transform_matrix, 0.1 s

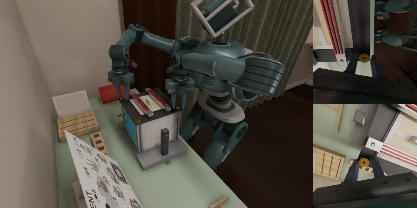R 493 -105 204, 1 -1 -100, -58 82 -1, 33. L 304 83 202, 1 0 -100, -96 27 -1, 33. Base. Camera 697 615 626, -40 -74 -54, -88 47 0
right matrix: -0.817 -0.576 0.006 0.493 -0.576 0.817 -0.011 -0.105 0.002 -0.013 -1.000 0.204; gripper: 0.033
left matrix: -0.271 -0.963 0.008 0.304 -0.963 0.271 -0.003 0.083 0.001 -0.009 -1.000 0.202; gripper: 0.033
base: 0.000 0.000 0.000

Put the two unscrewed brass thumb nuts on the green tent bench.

right matrix: -0.997 -0.082 0.008 0.494 -0.082 0.997 -0.011 -0.106 -0.007 -0.011 -1.000 0.204
left matrix: -0.722 -0.692 0.006 0.304 -0.692 0.722 -0.007 0.083 0.001 -0.009 -1.000 0.202
